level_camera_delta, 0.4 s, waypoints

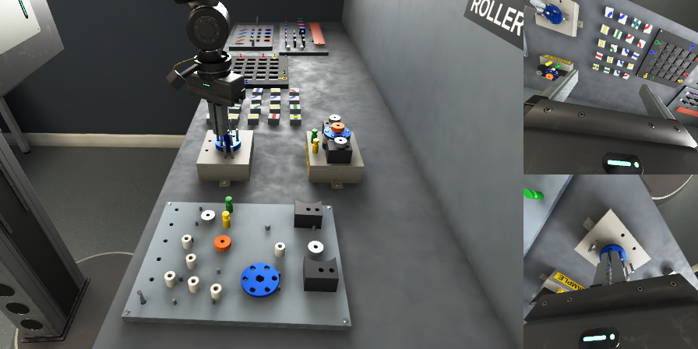R -94 361 621, 0 100 0, -84 0 55, 4. L -14 117 875, 0 100 0, -3 0 100, 110. Base. Camera 449, -1 62 79, 100 2 0

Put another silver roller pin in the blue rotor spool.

R500511500500500500496 L500500500 B500500500
